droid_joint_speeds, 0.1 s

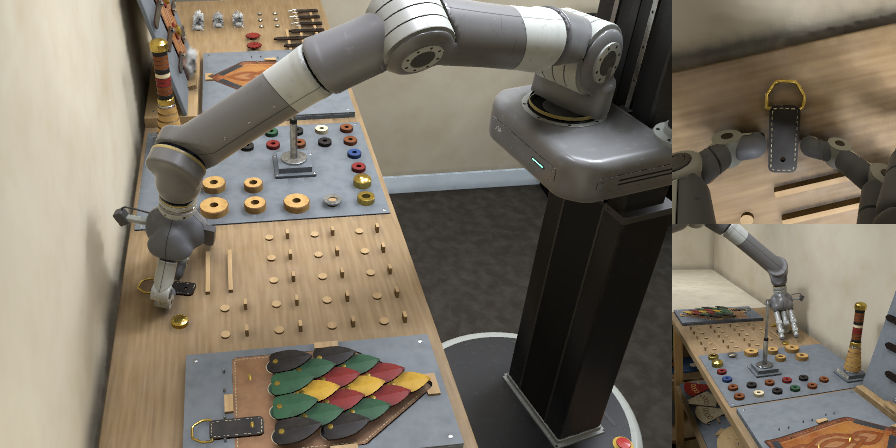R joints -17 68 -35 72 25 51 81, 768 -69 5, 13 -12 -98, -47 -88 4, 32, tips 0 -29 158, 30 124 158, 0 26 160, -30 124 157. Torso joints 829. Base. Camera 864 953 861, -30 -75 -59, -93 36 2

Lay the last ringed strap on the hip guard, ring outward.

[0.00, 0.00, 0.00, 0.00, 0.00, 0.00, 0.00, 0.81, 0.000, 0.040, -0.001, 0.000, 0.000, 0.000, 0.000, -0.039, 0.000, 0.000, 0.000, 0.000, 0.000, 0.000, 0.000, 0.00]
